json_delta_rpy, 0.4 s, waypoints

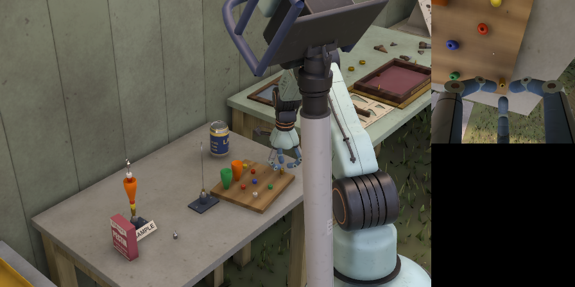R 479 -297 47, 0 0 -100, -4 -100 0, 24, tips 0 -20 133, 17 10 132, -17 10 132. Base. Camera -591 917 1119, 65 -56 -52, -66 -75 -2

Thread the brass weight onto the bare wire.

{"arm": {"position": {"x": 0.7, "y": 2.0, "z": -27.5}, "rotation": {"roll": 0.0, "pitch": -0.1, "yaw": 0.0}, "thumb": {"thumb_x": 0.0, "thumb_y": -0.2, "thumb_z": 0.0}, "index": {"index_x": 0.2, "index_y": 0.2, "index_z": 0.2}, "middle": {"middle_x": -0.2, "middle_y": 0.2, "middle_z": 0.2}}, "base": {"forward": -0.1, "left": 0.0, "turn_left": 0.0}}
